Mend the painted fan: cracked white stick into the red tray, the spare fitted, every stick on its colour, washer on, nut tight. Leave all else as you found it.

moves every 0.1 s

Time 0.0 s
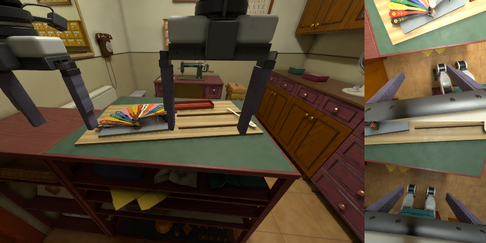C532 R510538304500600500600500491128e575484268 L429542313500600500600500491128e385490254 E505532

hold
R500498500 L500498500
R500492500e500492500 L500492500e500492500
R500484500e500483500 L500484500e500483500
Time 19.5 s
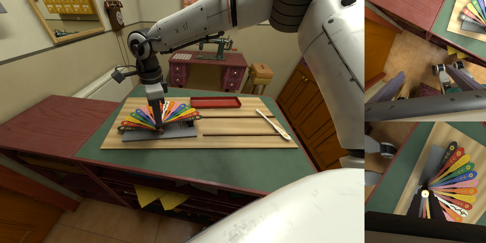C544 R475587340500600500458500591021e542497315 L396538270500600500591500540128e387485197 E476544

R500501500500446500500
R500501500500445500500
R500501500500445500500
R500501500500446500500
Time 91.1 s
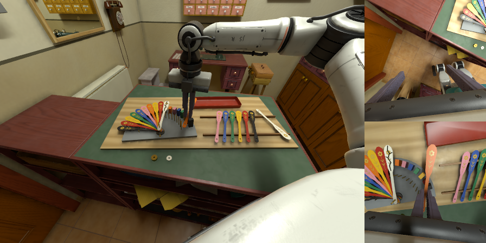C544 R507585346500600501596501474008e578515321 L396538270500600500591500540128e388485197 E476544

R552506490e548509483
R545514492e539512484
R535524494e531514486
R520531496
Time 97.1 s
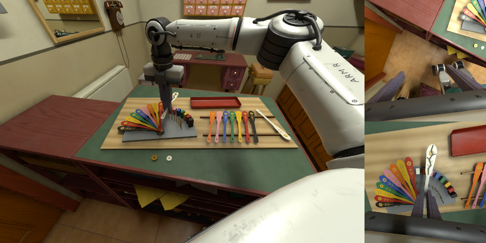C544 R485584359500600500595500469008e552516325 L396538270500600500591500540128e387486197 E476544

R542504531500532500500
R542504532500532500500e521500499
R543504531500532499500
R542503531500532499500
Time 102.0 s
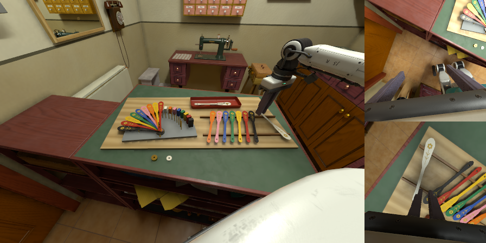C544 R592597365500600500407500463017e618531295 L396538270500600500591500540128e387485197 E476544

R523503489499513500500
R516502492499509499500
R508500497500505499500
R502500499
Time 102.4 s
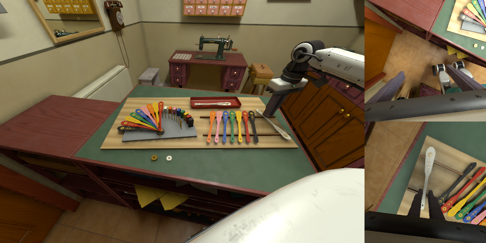C544 R598598362500600500403500474017e621534291 L396538270500600500591500540128e387485197 E476544

hold
hold
R500505501
R501510502
R501510502
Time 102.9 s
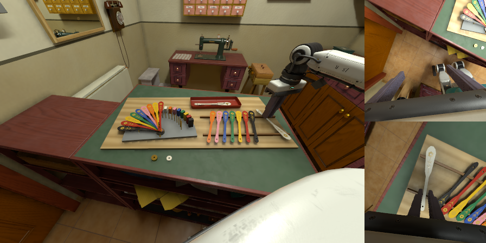C544 R598600362500600500403500474017e621534291 L396538270500600500591500540128e387485197 E476544

R500507501
hold
hold
R500500500500500500483
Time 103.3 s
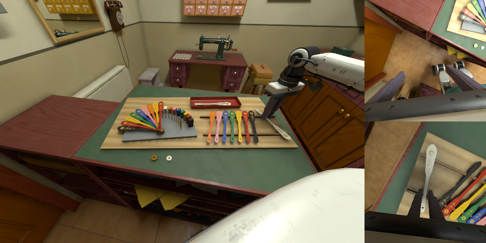C544 R598602362500600500403500474017e621535291 L396538270500600500591500540128e388485197 E476544

hold
hold
hold
hold
hold
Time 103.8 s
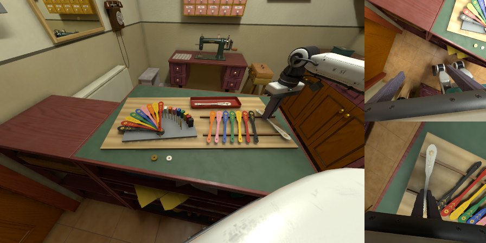C544 R598602362500600500403500474008e621535291 L396538270500600500591500540128e388485197 E476544

R500496500
R498492499500499500500
R487488499500491500500
R473486498500482500500
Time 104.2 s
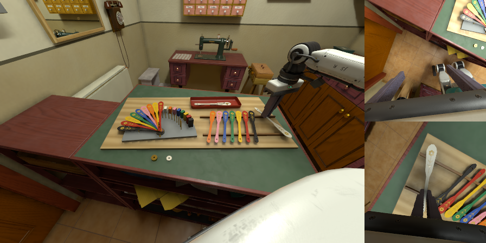C544 R594598362500600500406500465008e621534292 L396538270500600500591500540128e387485197 E476544

R459487497500473500500e491487511
R451489496500467500500
R448490495500465500500
R447491494499464501500
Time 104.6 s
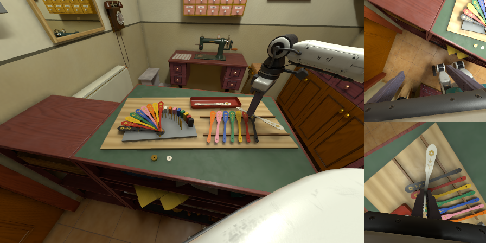C544 R573593360501600500435501424008e616528298 L396538270500600500591500540128e388485197 E476544

R447490495499464501500
R446490496500464501500
R446491496500464501500
R447491495500465500500e472483520
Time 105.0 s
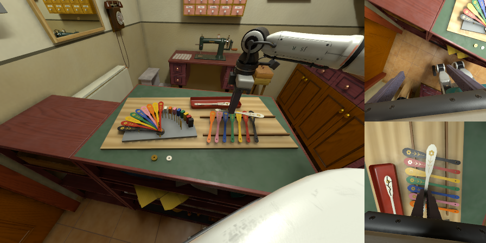C544 R549589358501600500485500401008e606522307 L396538270500600500591500540128e387485197 E476544

R448492495500465500500e469483520
R447493496500464501500e467486519
R447495496499464501500
R446496496500464501500
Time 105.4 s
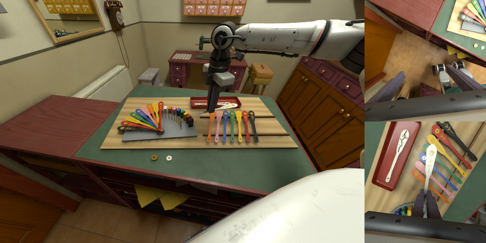C544 R525586356501600500539499408008e591516316 L396538270500600500591500540128e387485197 E476544

R446497496500464501500
R447498495500464500500
R447497495500464500500
R446497496500464501500
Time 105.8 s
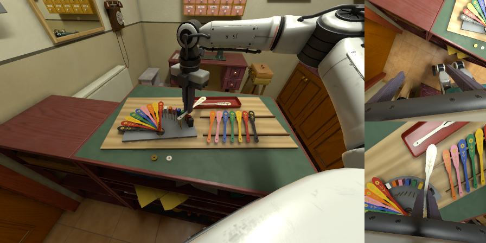C544 R501585354501600500582499443008e572514323 L396538270500600500591500540128e388485197 E476544

R446497496500464501500e454499506
R449498495501465501500e455498503
R459500496501472501500
R472503498500481501500
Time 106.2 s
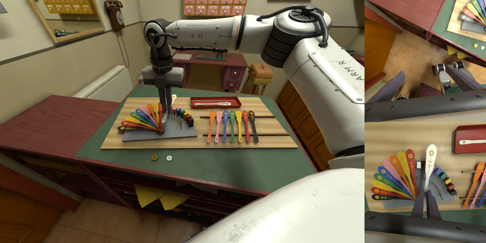C544 R481584352500600500599500486008e552515325 L396538270500600500591500540128e388485197 E476544

R487503500500490501500
R497501500
R500500500
hold
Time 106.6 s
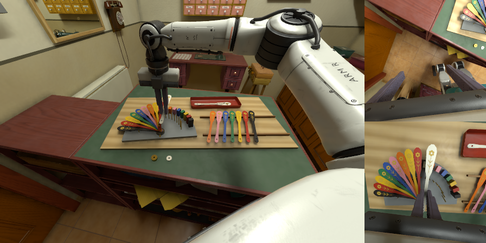C544 R479585352500600500600500492008e549516325 L396538270500600500591500540128e387485197 E476544

R499500500
R494502500
R490504500
R492505500
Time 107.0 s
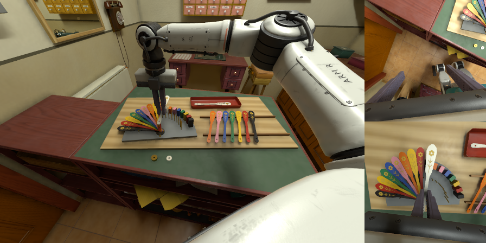C544 R476586352500600500600500491008e547516325 L396538270500600500591500540128e388485197 E476544

R497503501
R500503500
R500503500
hold
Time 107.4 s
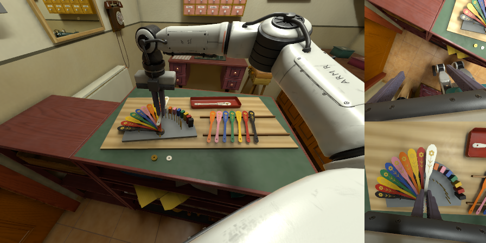C544 R476587352500600500600500491008e546517325 L396538270500600500591500540128e388485197 E476544

hold
hold
R500504499
R500507499
R500507500
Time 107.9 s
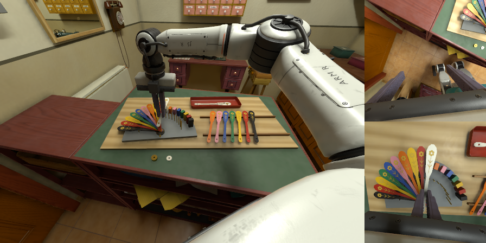C544 R476589352500600500600500491008e546518325 L396538270500600500591500540128e388485197 E476544

R500505500
hold
hold
hold
R500507501
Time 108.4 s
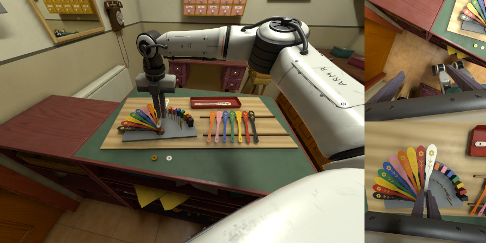C544 R476590352500600500600500491008e546518325 L396538270500600500591500540128e388485197 E476544

R500513501
R500511500
R500505500500500500510
hold
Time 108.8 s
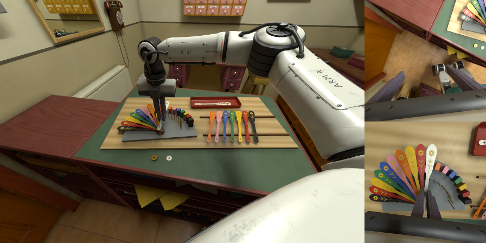C544 R476594352500600500600500491008e546520326 L396538270500600500591500540128e388485197 E476544

hold
hold
hold
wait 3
R500496500
